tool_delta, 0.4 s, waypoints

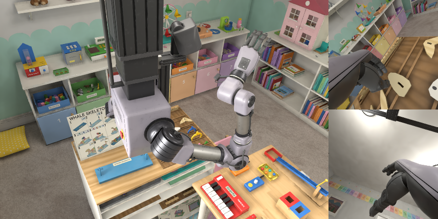R 363 479 974, 63 -4 78, -1 -100 -4, 96, tips 15 -12 123, 26 105 124, 5 106 125, -16 106 122, -40 102 103. L -8 1301 1492, 0 100 0, 0 0 -100, 20, tips 15 -30 124, 22 -64 126, 5 -64 125, -11 -40 66, -27 -38 59. Base. Camera 1388, 1 64 77, 100 -2 0

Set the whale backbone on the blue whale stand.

Rt500500500i500500500r500500500 L492403520500500447501t500501500i500500500m500500500r500500500l500500500 B500500500
